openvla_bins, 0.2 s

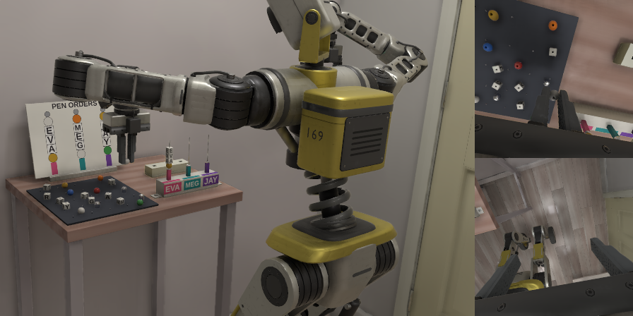R 232 -200 1549, -6 96 28, 79 -13 60, 110. L -287 1 1415, -6 96 28, 77 -13 63, 14. Base. Camera 501, 6 -96 -28

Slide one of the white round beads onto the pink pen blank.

128 128 128 128 128 128 255 152 104 120 128 128 128 1 128 128 128
